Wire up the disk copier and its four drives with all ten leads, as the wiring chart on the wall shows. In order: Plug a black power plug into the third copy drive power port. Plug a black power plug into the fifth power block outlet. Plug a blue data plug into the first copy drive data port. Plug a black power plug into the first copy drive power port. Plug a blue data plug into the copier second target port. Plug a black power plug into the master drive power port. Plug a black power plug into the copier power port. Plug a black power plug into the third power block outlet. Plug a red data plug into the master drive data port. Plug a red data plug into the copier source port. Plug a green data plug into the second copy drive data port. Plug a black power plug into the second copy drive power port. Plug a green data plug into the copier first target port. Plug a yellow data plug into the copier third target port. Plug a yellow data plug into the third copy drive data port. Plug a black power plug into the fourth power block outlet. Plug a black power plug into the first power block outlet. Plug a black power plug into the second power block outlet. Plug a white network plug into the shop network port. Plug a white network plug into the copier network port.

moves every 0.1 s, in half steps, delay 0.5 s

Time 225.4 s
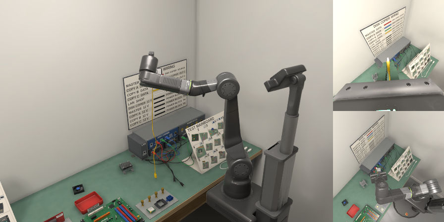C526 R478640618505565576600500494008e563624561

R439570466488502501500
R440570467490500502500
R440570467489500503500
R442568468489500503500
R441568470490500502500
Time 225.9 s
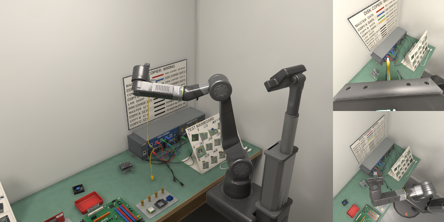C526 R471657614510572569599499486008e553626561

R440568467490502502500
R440570467490502502500
R442570468490500502500
R443570471489502503500
R440568476489504503500
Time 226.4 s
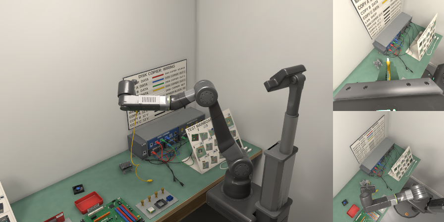C526 R453676605509578562599500485008e537633559

R442570486489506503500
R445574497487510503500
R452572511487514503500
R456566520489516503500
R477538515494512504500
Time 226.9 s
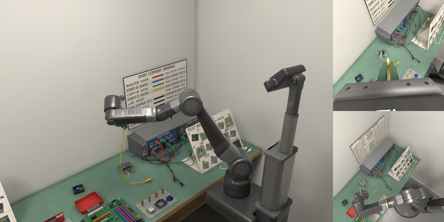C526 R434698596510584553598500482008e519644556

R495510504499504502500
hold
hold
hold
hold
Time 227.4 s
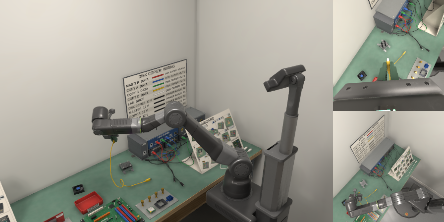C526 R421716598514589543596499471008e504659559

R486526518495510502500
R474556534492520503500
R475576544488522501500
R489576544487522498500
R514574543487520495500
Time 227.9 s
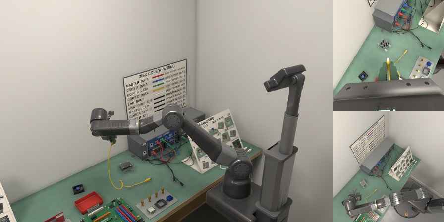C526 R421715598513589544596500471008e504659559

R534576538486518493500
R550572535485516490500
R557570534486514488500
R562568532484514487500
R563568530484514487500
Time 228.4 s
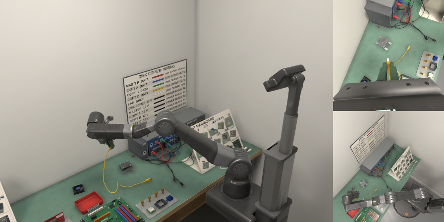C526 R417735609522593530588494453008e494674568

R562568532484514487500
R562568532484514487500
R562568532484514487500
R560566531483512489500
R557562529483512489500
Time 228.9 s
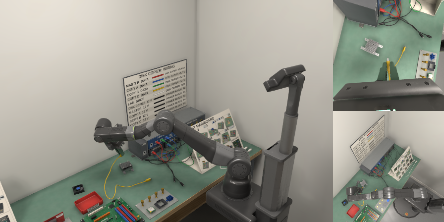C526 R432755618535593513579478443008e494675578

R552560527485510490500
R544554523487508491500
R539546520487506491500
R533540519488504492500
R529538517488504492500
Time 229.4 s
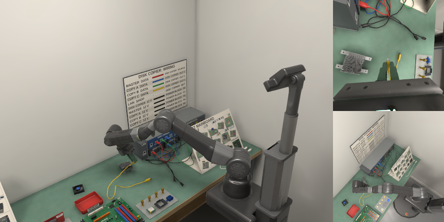C526 R447772626545589495569461439008e494681590

R528536515488504492500
R528532515490502493500
R518520509494502495500
R509508505498500499512
R504502500500500500500
